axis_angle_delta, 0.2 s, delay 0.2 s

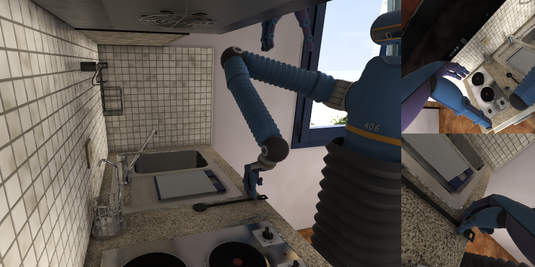R 520 -86 922, -1 3 -100, 1 -100 -3, 18, tips 15 25 144, 24 58 142, 6 58 142, -9 32 70. L 533 63 1449, 0 0 -100, -100 0 0, 116, tips 15 27 139, 23 -111 142, 6 -111 142, -10 -112 137. Camera 948 653 1402, -27 -92 -28, -96 28 1

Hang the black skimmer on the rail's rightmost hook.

right position: 0.0 0.0 -1.1; gripper: 1.7; thumb: 0.0 -0.1 0.0; middle: 0.0 0.0 0.0
left position: 0.0 0.0 0.0; rotation: 0.73 -0.45 0.52 0.1
